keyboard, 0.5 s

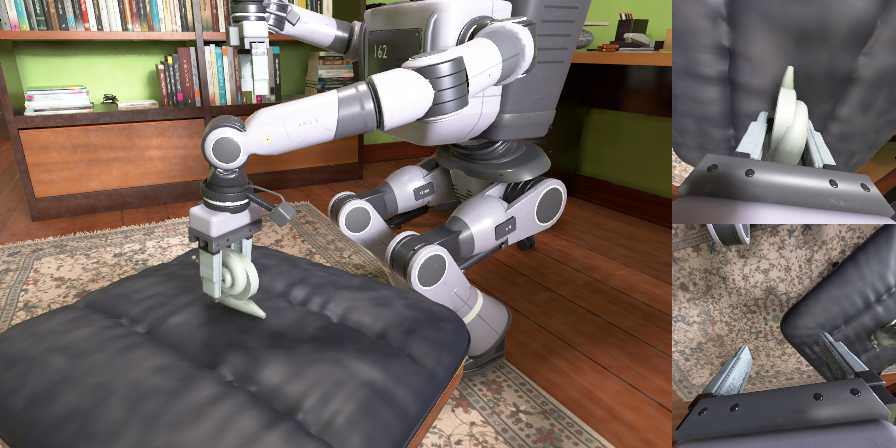R -171 79 990, 0 100 0, 41 0 -91, 94. L -165 323 608, -11 99 7, -55 -1 -83, 45. Camera 806, 0 36 93, 100 0 0

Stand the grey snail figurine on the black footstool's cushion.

L> a1 f6 x10
